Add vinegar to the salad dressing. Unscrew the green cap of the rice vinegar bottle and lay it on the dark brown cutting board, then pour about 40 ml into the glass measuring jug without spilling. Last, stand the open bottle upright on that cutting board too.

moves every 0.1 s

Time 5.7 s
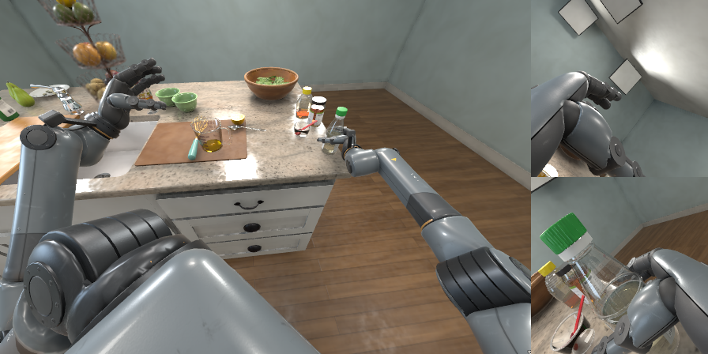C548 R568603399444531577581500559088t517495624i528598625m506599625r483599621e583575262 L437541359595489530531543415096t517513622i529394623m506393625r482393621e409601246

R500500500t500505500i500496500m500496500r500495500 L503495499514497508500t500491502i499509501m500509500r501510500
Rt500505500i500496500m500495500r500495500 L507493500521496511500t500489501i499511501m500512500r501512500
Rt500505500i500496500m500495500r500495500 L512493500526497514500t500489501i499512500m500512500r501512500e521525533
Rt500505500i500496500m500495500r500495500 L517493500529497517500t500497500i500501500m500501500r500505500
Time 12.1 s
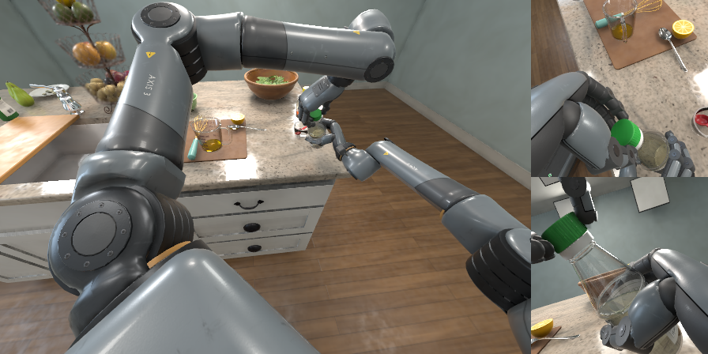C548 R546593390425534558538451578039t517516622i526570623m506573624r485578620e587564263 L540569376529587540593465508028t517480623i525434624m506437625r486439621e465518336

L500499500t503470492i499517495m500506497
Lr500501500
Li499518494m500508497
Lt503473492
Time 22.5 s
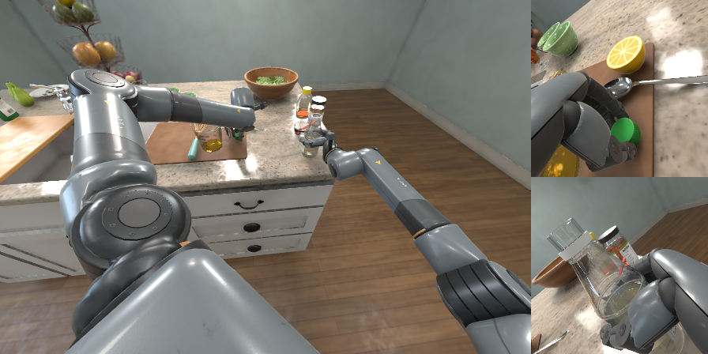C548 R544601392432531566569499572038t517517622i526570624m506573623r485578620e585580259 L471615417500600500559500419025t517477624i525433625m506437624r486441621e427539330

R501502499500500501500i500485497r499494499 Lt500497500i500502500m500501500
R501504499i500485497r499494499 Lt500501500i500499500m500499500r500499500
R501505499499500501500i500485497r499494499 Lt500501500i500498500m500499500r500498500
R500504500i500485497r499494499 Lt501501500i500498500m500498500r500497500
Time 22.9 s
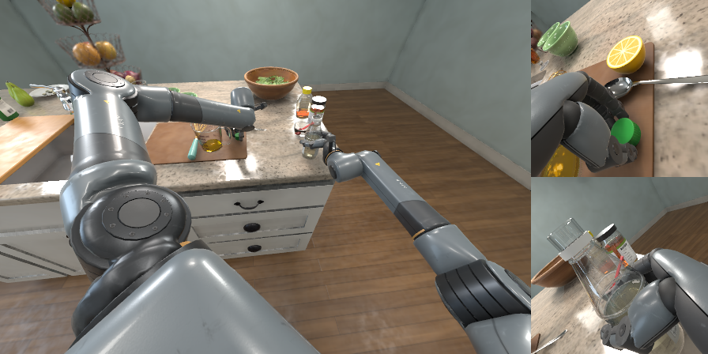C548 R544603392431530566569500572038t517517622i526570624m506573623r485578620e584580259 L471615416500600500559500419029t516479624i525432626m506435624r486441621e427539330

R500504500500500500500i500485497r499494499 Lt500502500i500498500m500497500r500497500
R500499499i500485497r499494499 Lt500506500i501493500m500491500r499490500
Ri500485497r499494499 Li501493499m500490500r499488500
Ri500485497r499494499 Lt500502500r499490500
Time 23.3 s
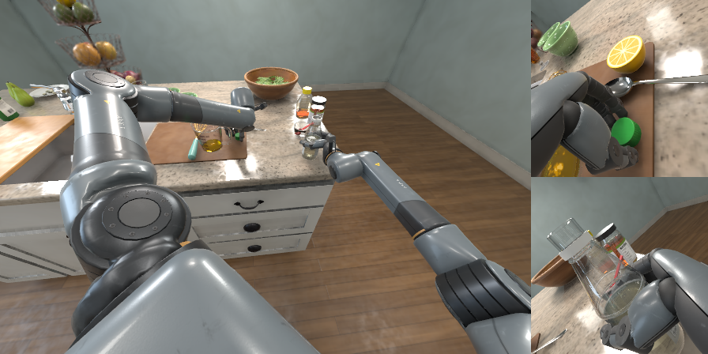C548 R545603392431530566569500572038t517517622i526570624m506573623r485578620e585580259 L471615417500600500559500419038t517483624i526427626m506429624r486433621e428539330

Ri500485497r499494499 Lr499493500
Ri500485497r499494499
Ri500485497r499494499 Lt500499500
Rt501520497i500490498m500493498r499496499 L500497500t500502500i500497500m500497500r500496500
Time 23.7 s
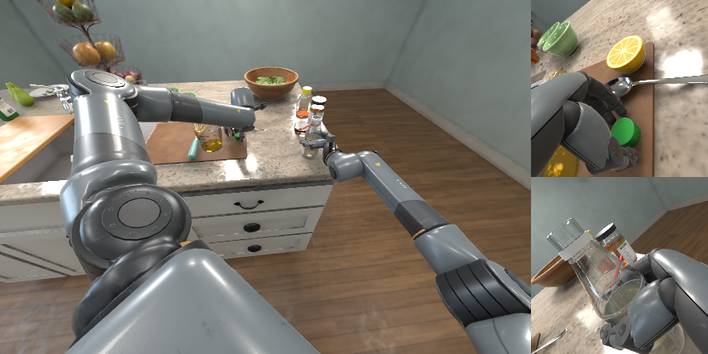C548 R545603392431530566569500572038t518517622i526570624m506573623r485578620e585580259 L471615417500600500559500419043t517483624i526423625m506424624r485424621e427539330

Rt500505500i500498500m500498500r500499500 L501489500t500508500i501492500m500491500r499491500
Rt500499500i500501500m500501500r500501500 L503480500500498500500t500514500i501487500m500486500r499486500
Rt500499500i500501500m500501500r500501500 L506471499500495500500t500517500i502484500m500483500r499484500
Rt501500500i500501500m500502500r500502500 L511464497500492500500t500517499i502483500m500483500r498483500
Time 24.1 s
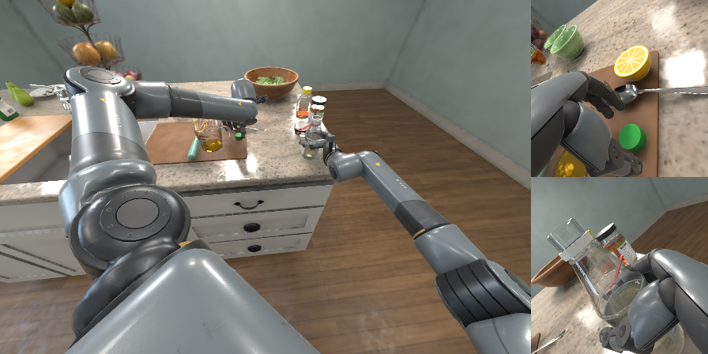C548 R545603392431530566569500572043t517514623i526573624m506574624r485579620e585580259 L472609417500600500561500421064t517494624i527413625m506413625r484413621e428537330

Rt501499500i500502500m500502500r500502500 L516461493501487499500t500517498i501487500m500483500r499484500
R500500500t501495500i501510500m500508500r499506500 L520461490504482496500i501493499
Rt500487501i502517501m500513501r499511500 L521466487506480494500i500496499r499495499
Rt500482501i502519501m500517501r499514500 L522472484508480494500
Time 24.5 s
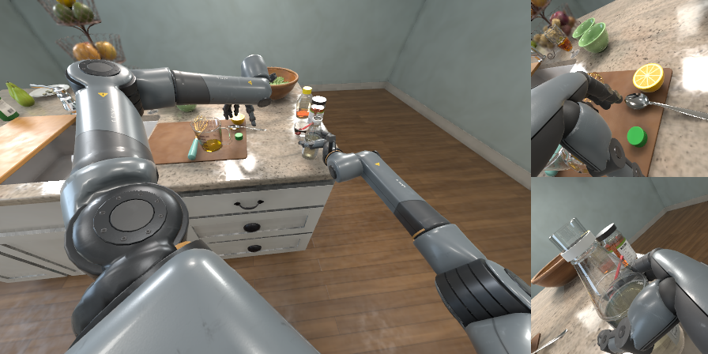C548 R545603392431530566569500572053t518510623i527579624m506580624r484584620e584580259 L479593414504600505577500436096t516512622i529398625m506393625r482394621e431535331

Rt499485500i501516500m500516500r499512500 L525477482510481493500r500499500
Rt500494500r499508500 L528480480512482493500i500498499e508495503
Rm500505500 L530485477515485492500e506495502
Rm500502500 L533488475518490492500
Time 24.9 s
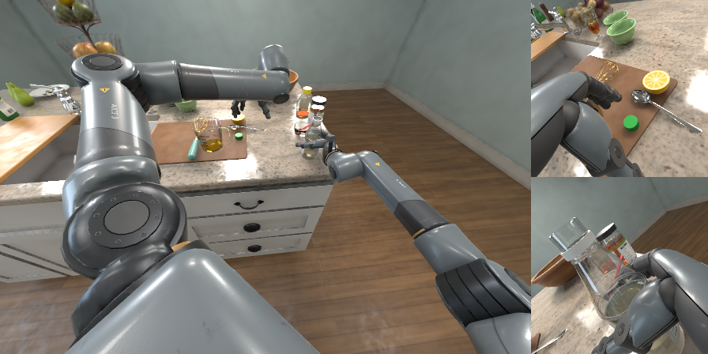C548 R545603392431530566569500572088t517494623i528598625m506598624r483598621e585580259 L490583406511597523591500459096t516513622i529396624m506393625r482393621e434533332

L533492473519496491500
L532496473519502491500
L528500476519508491500
L525503479517512491500
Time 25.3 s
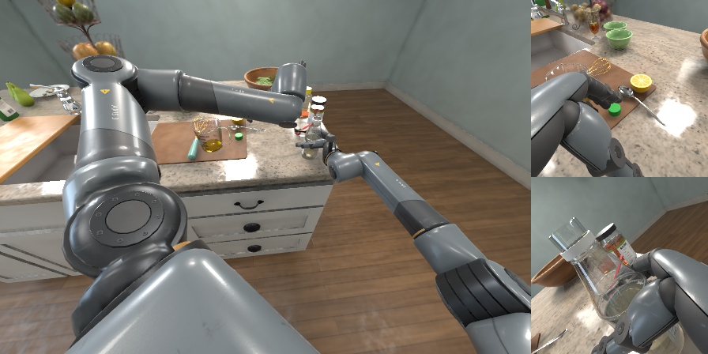C548 R544603392431530566569500572088t517494624i528599625m506599625r483599621e584580259 L506580395524582552591499459096t516513622i529398625m506393625r482393621e433534332

L520504483513513492500
L516505486511513493500e488509495
R505499495 L515506487510514493500e485520495
R512497489 L515507487511516492500e481528493
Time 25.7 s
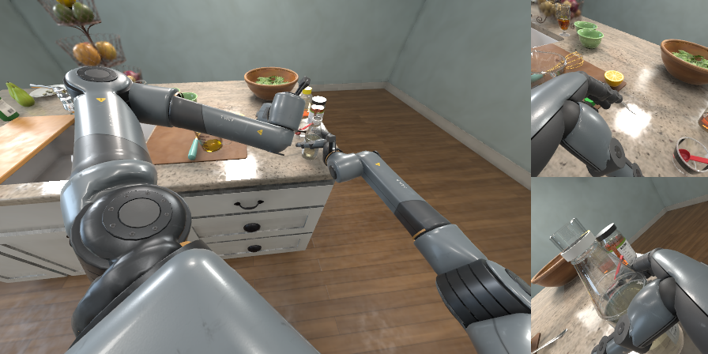C548 R545603392431530566569500572088t517494624i528599625m506599625r483599621e585580258 L514581389541569559583498444096t516513622i529398625m506393625r482393621e427539330

R519495482 L515508488511517491500e481530491
R524493476 L514509488510517490500e480532488
R529490472 L514511489509517490500
R532487469 L514514489509518489500
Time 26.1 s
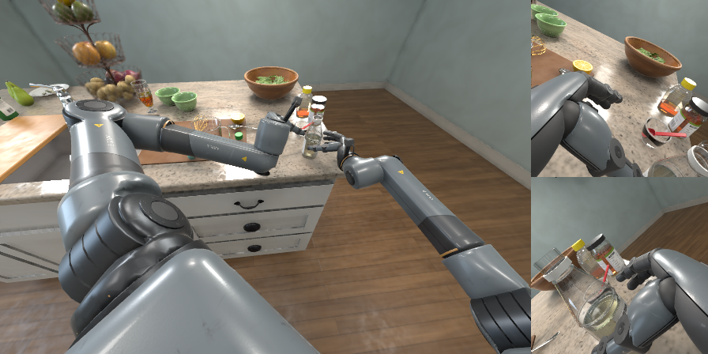C548 R555599382432530566570500572088t517494624i528599625m506599625r483599621e596583249 L522583383567551554564498423096t516513622i529398625m506393625r482393621e419551326

R533484468 L513515490509517489500e481547481
R530485470 L508517493508513490500e486548480
R524486475 L507517495506510491500e491543481
R519490481 L505517496504507493500e496536484
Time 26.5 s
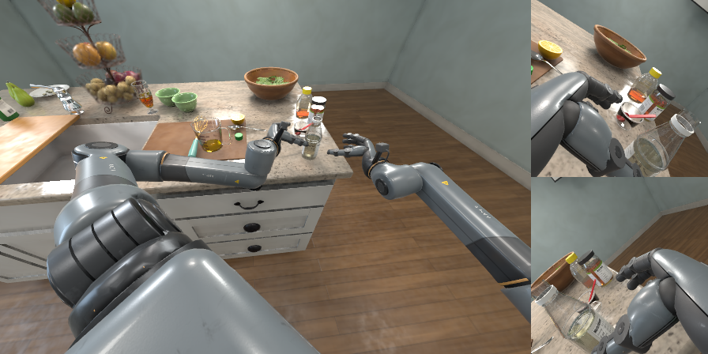C548 R567594371432530566570500572088t517494624i528599625m506599625r483599621e609579236 L527589380582536544548500412096t517513622i529398625m506393625r482393621e413571318

R513494487 L504513498502503496500e499526489
R506497494 L502507499501501498500e501513495
Le500504498
hold
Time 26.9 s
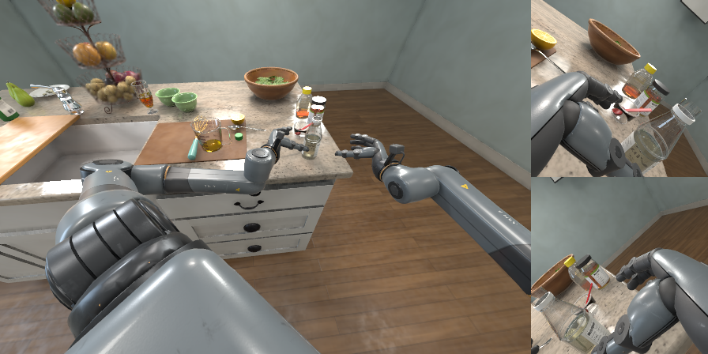C548 R571592366431530566569500572088t517494624i528599625m506599625r483599621e612576233 L528594379586531541543500410096t517513622i529398625m506393625r482393621e413578315

hold
hold
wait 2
R501500500
hold
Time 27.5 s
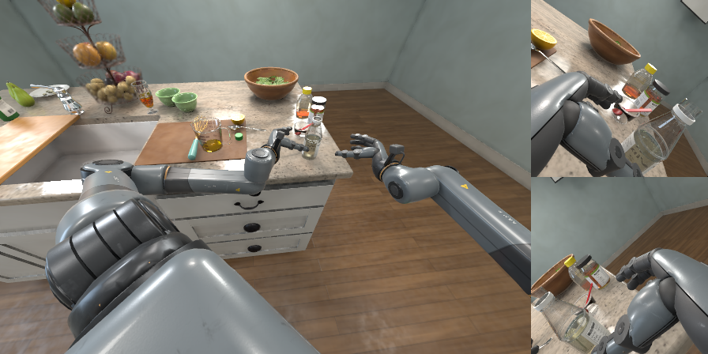C548 R572592366431530566569500572088t517494624i528599625m506599625r483599621e612576233 L528594379586531541543500410096t517513622i529398625m506393625r482393621e413578315

R500500500
hold
L500500500
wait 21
L509504506t500492502i500501500m500503500r500503500e510516502
L519509512i500503500m500505500r500505500e521532502
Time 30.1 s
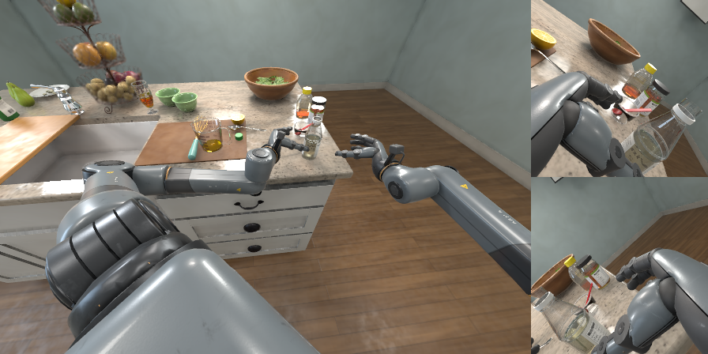C548 R572592366431530566569500572088t517494624i528599625m506599625r483599621e612576233 L530594380586531541543500410096t517512622i529399625m506393625r482394621e415580316

L530512516i500502500e533545501
L535513517i500499499m500505500r500504500e542548498
L534512516t500496501i501495499m500501500r500503500e543544495
L529510513t500489502i500499500m500502501e539534493
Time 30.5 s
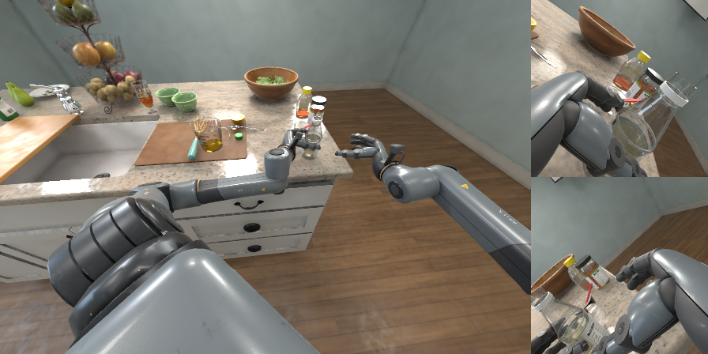C548 R572592366431530566569500572088t517494624i528599625m506599625r483599621e612576233 L543600387586531541543500410087t517505624i528404627m506399625r483400621e431599315

L522508510t501500500i500496498m500500499e532525493
L515505507t500495501i500499500m500503500e524518493
R500500500 L508503504t500489501i500503501m500504500e513510495
L502501501t500484501i500506501m500505501r500504500e504504498
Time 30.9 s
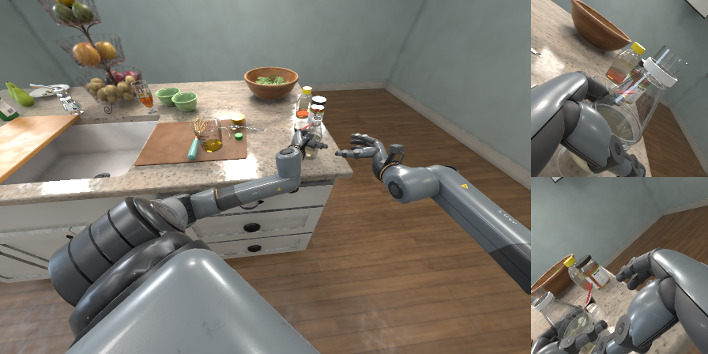C548 R572592366431530566569500572088t517494624i528599625m506599625r483599621e612576233 L551603390586531541543500410078t517497625i528403626m506402625r483400621e442607312

Lt500490500i500505501m500503500
Lt500515497i501493497m500498499r500499500
Lt500521497i501493497
Li501494497m500497500
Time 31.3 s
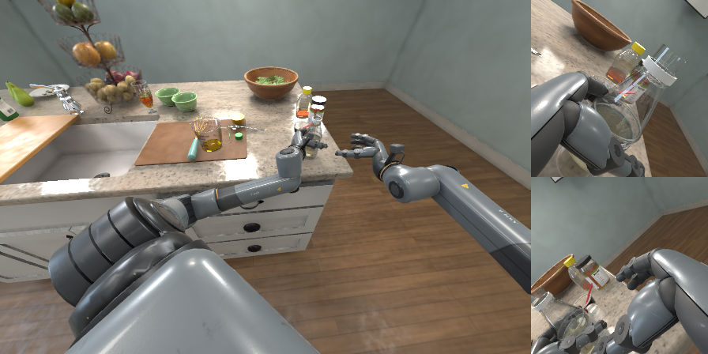C548 R572591366431530566569500572088t517494624i528599625m506599625r483599621e612576233 L551602390586531541543500410084t517503624i528402625m506402624r483401621e442607312

Lt500504499i500499499
L499500500t500497500i500501500
Li500501501
hold
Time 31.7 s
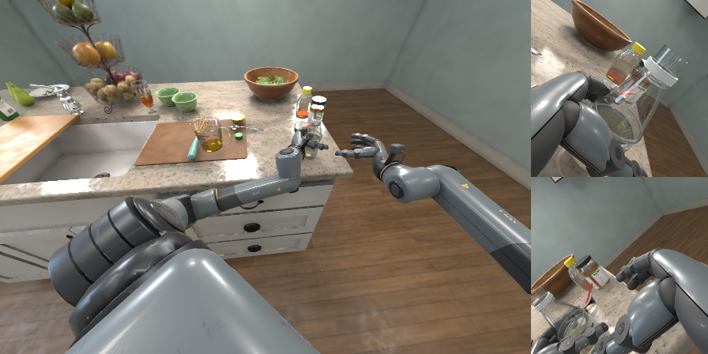C548 R572591366431530566569500572088t517494624i528599625m506599625r483599621e612576233 L550602390586531541543500410088t517506623i528401624m506401625r483401621e442607312

hold
Lt500493500i499505500m500505500r500504500
hold
Lt500493500i500504500m500505500r500504500
Lt500493500i500505500m500505500r500504500
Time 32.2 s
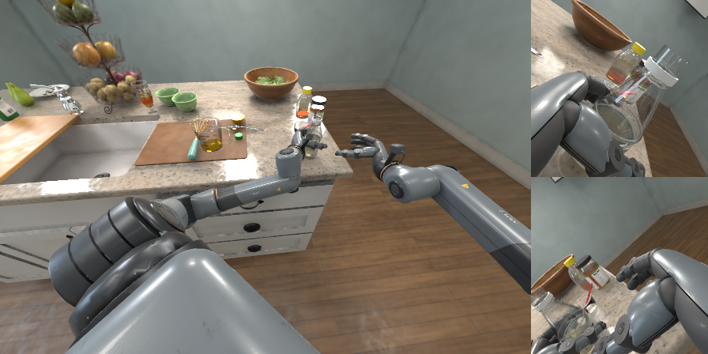C548 R572591366431530566569500572088t517494624i528599625m506599625r483599621e612576233 L550602390586531541543500410076t517499623i528406625m506406625r483405621e442607312

Lt500493500i500505500m500505500r500504500
Lt500493500i500505500m500505500r500504500
Lt500494500i500505500m500505500r500504500
Lt500495500i500505500m500505500r500504500
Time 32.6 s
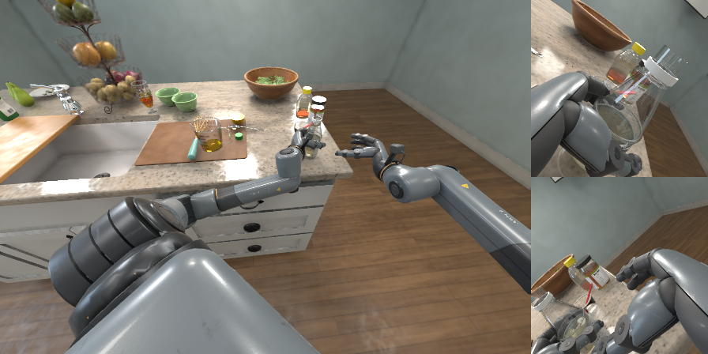C548 R572591366431530566569500572088t517494624i528599625m506599625r483599621e612576233 L550602390586531541543500410062t517490623i527412625m506412625r484410621e442607312

Lt500496500i500505500m500505500r500504500
Lt500496500i500505500m500505500r500504500
Li500505500m500505500r500505500
Lt499502500i500505500m500505500r500505500
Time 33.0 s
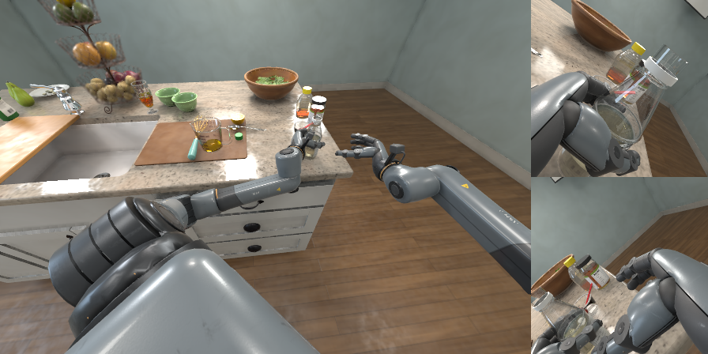C548 R572591366431530566569500572088t517494624i528599625m506599625r483599621e612576233 L550602390586531541543500410052t517486623i527419625m506418625r484415621e442607312

Li500505500m500505500r500505500
Lt500502500i500505500m500505500r500505500
Li500505500m500505500r500505500
Li500505500m500500499r500499500
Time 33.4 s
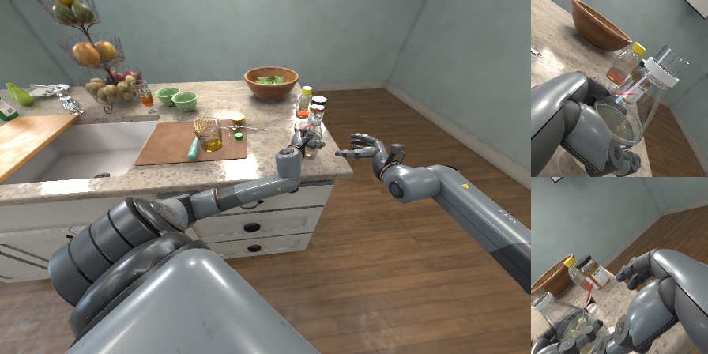C548 R572591366431530566569500572088t517494624i528599625m506599625r483599621e612576233 L550602390586531541543500410049t517489623i526424625m506423625r484419621e442607312

Li500505500m500499500
Lt500492500i500503499m500503499r500501500
Lt501477498i499510498m500508499r500503499
Lt503465493i499516496m500511498r500505499
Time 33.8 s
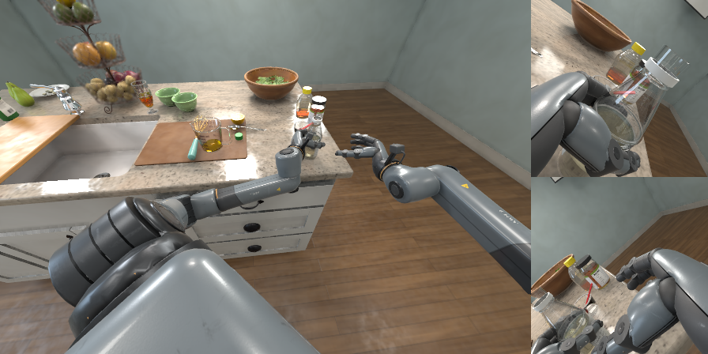C548 R572591366431530566569500572088t517494624i528599625m506599625r483599621e612576233 L550602390586531541543500410046t517488623i526427624m506424624r484420621e442607312

Lt503464491i499519495m500511497r500506499
Lm500511496
Lt503469492
Lm500511497r500506499
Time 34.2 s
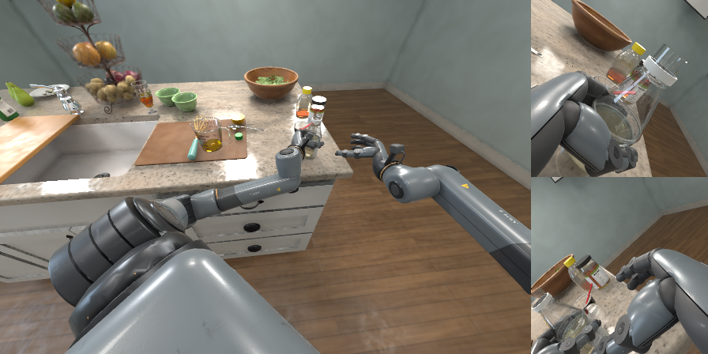C548 R572591366431530566569500572088t517494624i528599625m506599625r483599621e612576233 L550602390586530541543500410039t516483622i526429623m506426624r484420621e442607312

hold
hold
hold
L501500500
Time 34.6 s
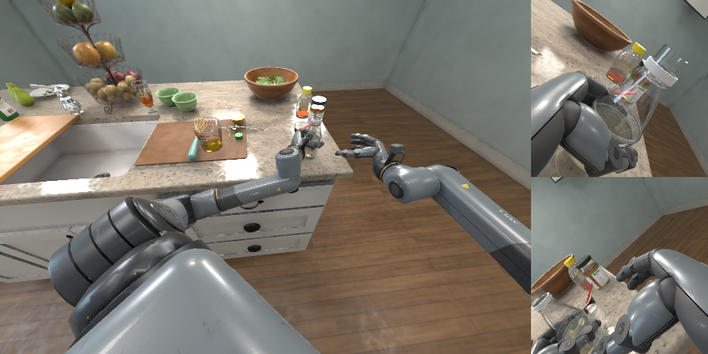C548 R572591366431530566569500572088t517494624i528599625m506599625r483599621e612576233 L550602390586530541543500410039t516483622i526429623m506426624r485421621e442607312

hold
R500500500
hold
hold
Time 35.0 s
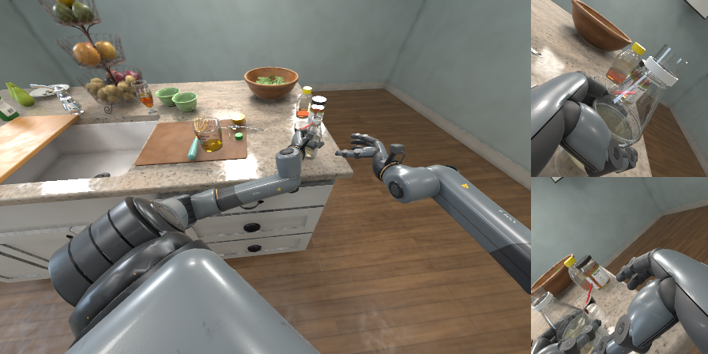C548 R572591366431530566569500572088t517494624i528599625m506599625r483599621e612576233 L550602390586531541543500410039t516483622i526429623m506426624r485421621e442607312

L500494500
L500487500
L498477500
L495471499
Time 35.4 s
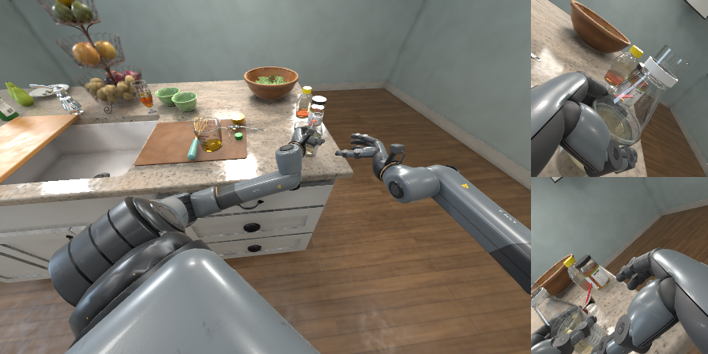C548 R572592366431530566569500572088t517494624i528599625m506599625r483599621e612576232 L550599390586531541543500410039t516483622i526429623m506426624r484420621e441606313

L491465500e492486511
L486462502e489483512
L479461504500501501500e483481509
L472462505500501502500e477479507
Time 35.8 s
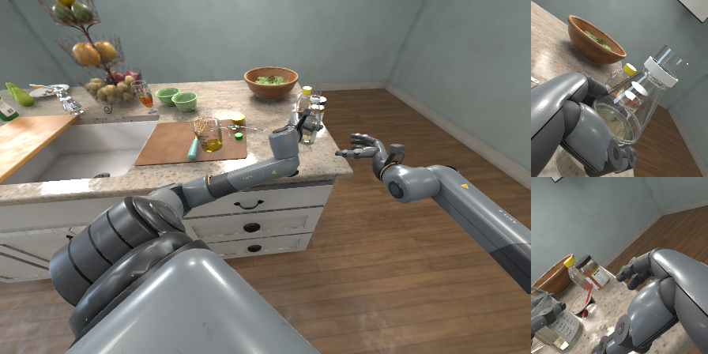C548 R572592366431530566569500572088t517494624i528599625m506599625r483599621e612576233 L544583392586531541543500410039t516483622i526429623m506426624r484420621e437600317

L465464506501501503500t505469492i499517496m500510496e471477503
L461467506501501503500e467475499
L459472507501502504500e465474494
L457476508502503504500e464474489
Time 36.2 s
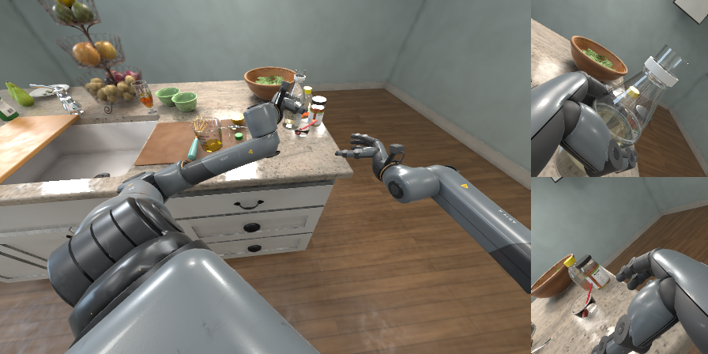C548 R572592366431530566569500572088t517494624i528599625m506599625r483599621e612576233 L528569394585534539541503409038t516483622i526429623m506427624r485421620e423590317

L455479509502502504500e464476484
L454482508502502505500e467478481
L454485508502503505500e471481479
L453487509502503505500e474482478
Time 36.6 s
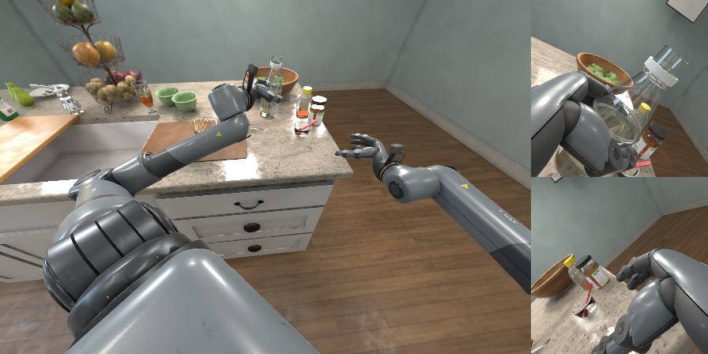C548 R572592366431530566569500572088t517494624i528599625m506599625r483599621e612576233 L509562398585539536536508407038t516483622i526429623m506427624r485421620e409581309

L452489509502502505500e476485476
L451491509502502505500e479485476
L451493509502502505500e481484477
R499499499 L452495509502503505500e483483479
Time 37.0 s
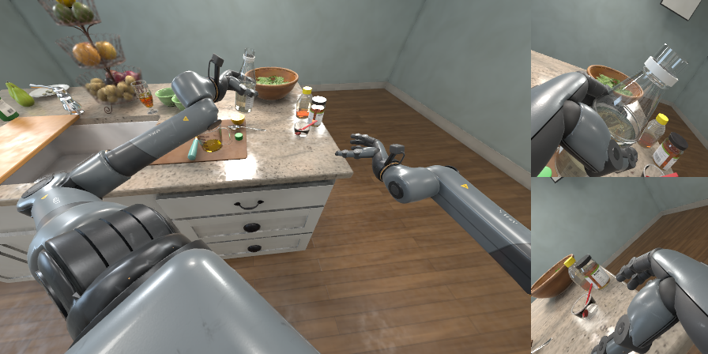C548 R572592366431530566569500572088t517494624i528599625m506599625r483599621e612576233 L488559402583543534532513406038t516483622i526429623m506427624r485421620e400574298

R496497499500498499500 L452497510502503505500e485482480
R493494500499497497500 L451498510502502506500
R487493500499496496500 L451500509502502506500
R478495499499494495500 L452503509502503506500
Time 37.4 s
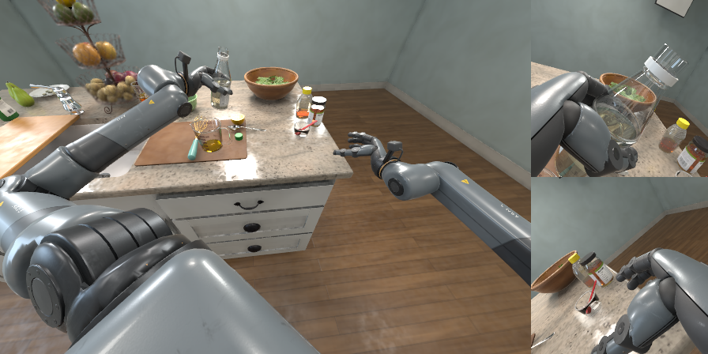C548 R568590366430533563566498575088t517494624i528599625m506599625r483599621e612572234 L467559406581549532527518405038t516483622i526429623m506427624r485421620e394567290

R470495498499493495500 L452504509502503506500
R465497499498493494500 L452506509501503506500
R463498499498493494500 L452508509501503506500
R462499499498493495500 L453510509502504506500
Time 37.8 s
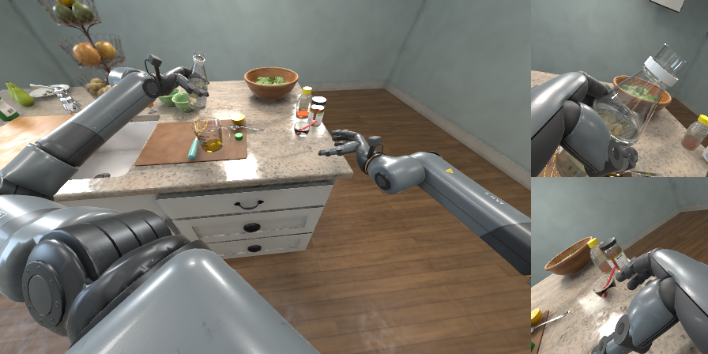C548 R554589366427540555558495581088t517494624i528599625m506599625r483599621e610569239 L446563411579554529521522405038t517483622i526429623m506427624r485421620e393565288

R462501498498494495500 L455513508503504507500
R462500498499494495500 L457516508503504507500
R463501498499494495500 L460523507502504507500
R463502499499494495500 L466528506502504508500
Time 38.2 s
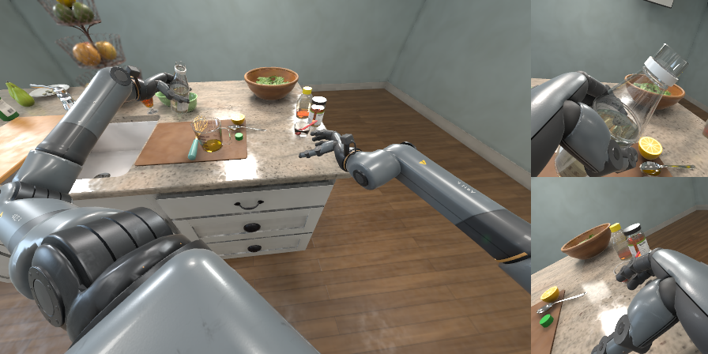C548 R537590365425547547550493587088t517494624i528599625m506599625r483599621e606569246 L427571414575560527513527404038t517483622i526429623m506427624r485421620e395571291

R463502499499494495500 L478528504504503510500e504508505
R463502499498494495500 L490524502505501512500e500503499
R463502498498494495500 L498519500506500514500e498501495
R463503497499494495500 L501515499507500515500e498502493
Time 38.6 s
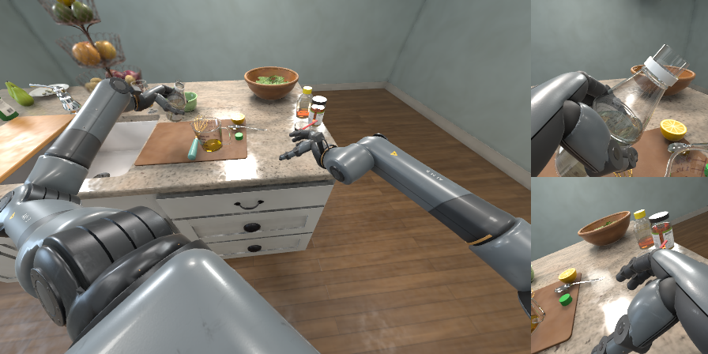C548 R523591365425553540542492590088t517494624i528599625m506599625r483599621e600567253 L420581415567568528506533406038t517483622i526429623m506427624r485421620e396574291

R464503498499494495500 L501514498507500515500e498503492
R463504499498493495500 L501513499508500514500e497501492
R462504499498493495500 L501513499507500514500e497499492
R463504498499494494500 L501513498507500515500e497499493
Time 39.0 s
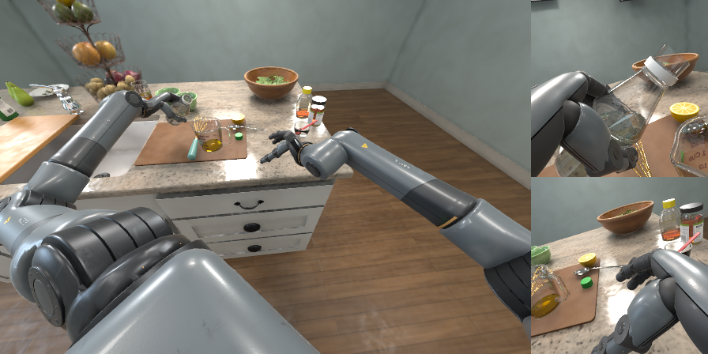C548 R505593364426560530531492595088t517494624i528599625m506599625r483599621e591564260 L420589416549579537496544410038t517483622i526429623m506427624r485421620e395575288

R463505498499494494500 L502510498507500514500e497498493
R464506499499493495500 L501508498507500513500e497498494
R469506499499493495500 L501505499506500512500e497496495
R476506499498494495500 L500502500505500511500
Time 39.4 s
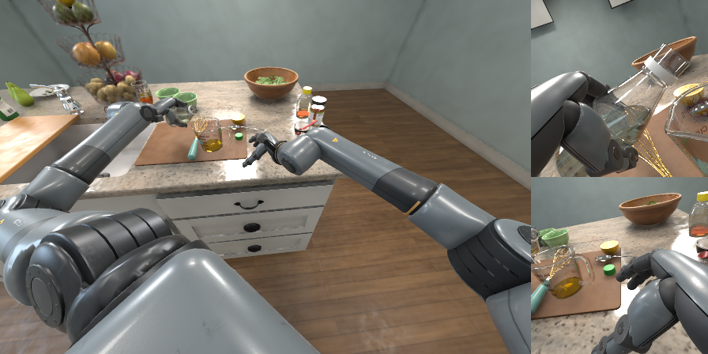C548 R491596364428566522522491597088t517494624i528599625m506599625r483599621e581562267 L420594416535583544488551415038t517483622i526429623m506427624r485421620e394574285

R483505499499495496500 L500499500504500509500
R490505499500496497500 L499498499504500507500
R496502499500498498500 L500497499503500505500
R500500499 L500497499502500504500
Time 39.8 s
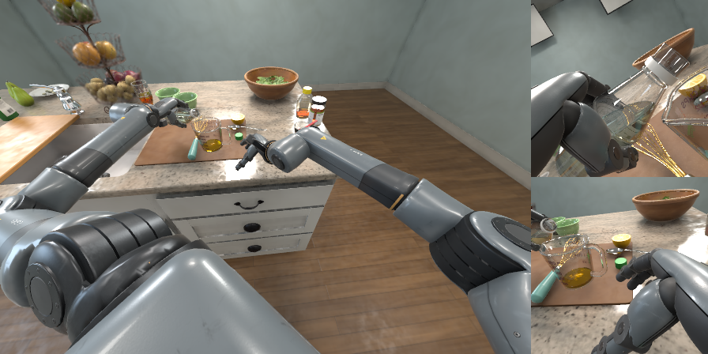C548 R484598364431570516515492599088t517494624i528599625m506599625r483599621e576562269 L419594416525583549482554418038t517483622i526429623m506427624r485421620e394573284

L499498499
Lt504469493i499516497m500511496
hold
hold
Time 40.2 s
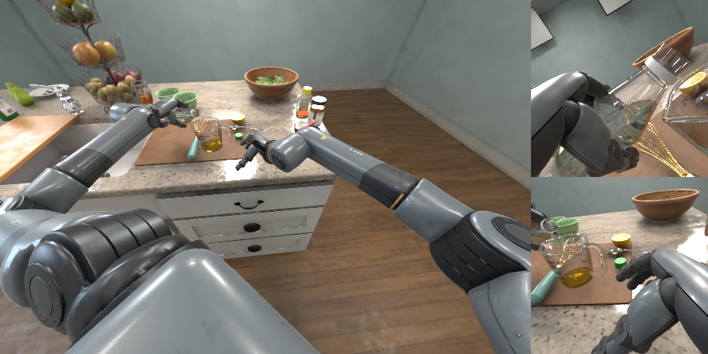C548 R484598364431571516515492599088t517494624i528599625m506599625r483599621e576562269 L419594416523583550480555419039t518483622i526429624m506427624r485421620e394573284

hold
hold
hold
L500497498
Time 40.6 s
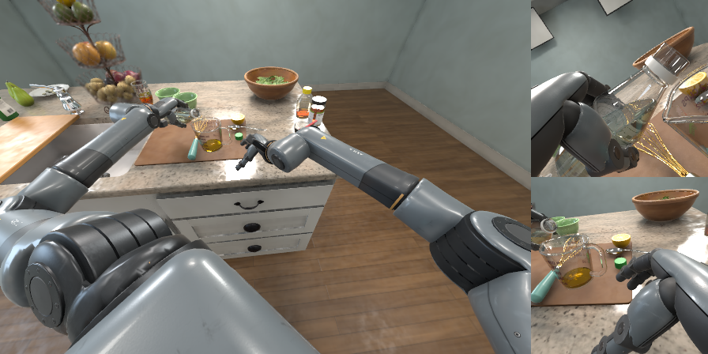C548 R484598364431571516515492599088t517494624i528599625m506599625r483599621e576562269 L419594416523583550480555419039t518483622i526429624m506427624r485422620e394573284

Lt502469493r500505500
hold
L501498499
L501498500
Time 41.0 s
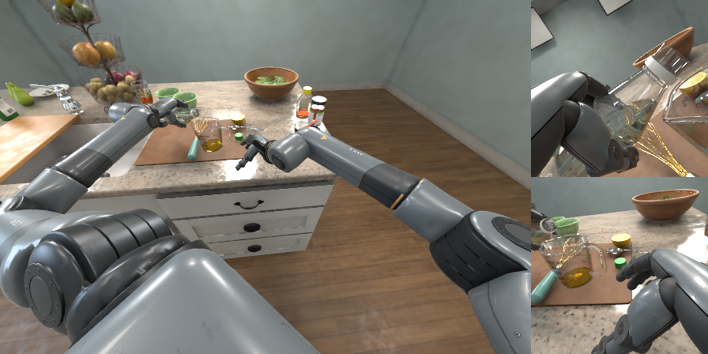C548 R484598364431571516515492599088t517494624i528599625m506599625r483599621e576562269 L419594416523583550480555419039t518483622i526429624m506427624r485422621e394573284

L503496502501500503500
L504495503502500505500
L503494502503500506500
L500494500503501506500
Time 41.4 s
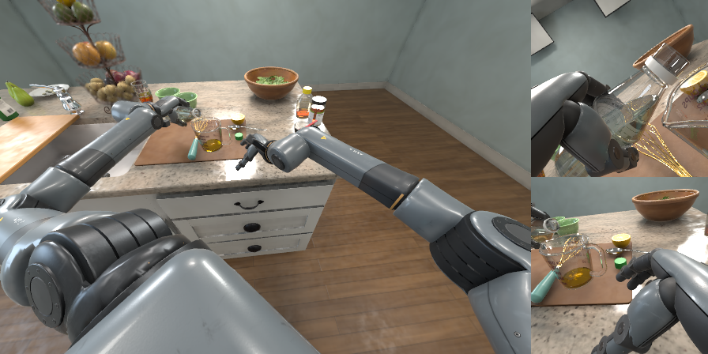C548 R484598364431571516515492599088t517494624i528599625m506599625r483599621e576562269 L419593417518583552477555420039t518483622i526429624m506427624r485422621e394573285

L499493500503501506500
L499494500503500506500t501469493r500506499
L499495500503500506500
L499495499503500505500
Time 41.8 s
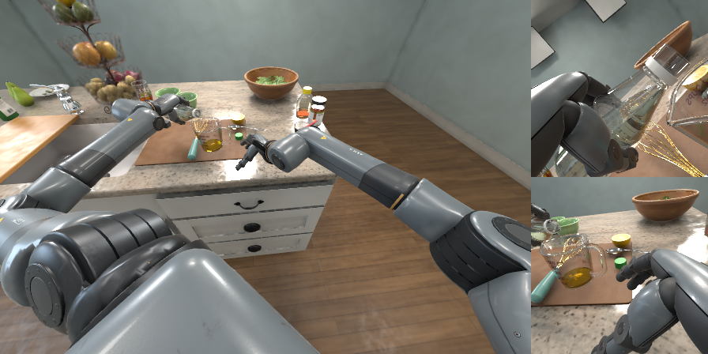C548 R484598364431571516515492599088t517494624i528599625m506599625r483599621e576562269 L419591418511582556472556422038t517483622i526429624m506427624r485422621e394573285

L500495499502500503500
L500496499501500502500
hold
L500498499500500501500
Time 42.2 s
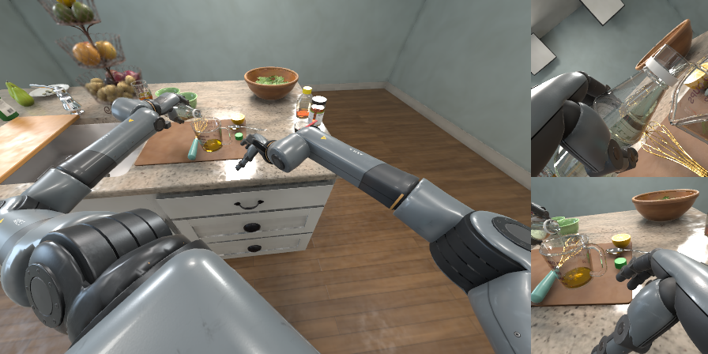C548 R484598364431571516515492599088t517494624i528599625m506599625r483599621e576562269 L418590418509581557470557424038t517483622i526429624m506427624r485422621e394574284

hold
hold
hold
hold
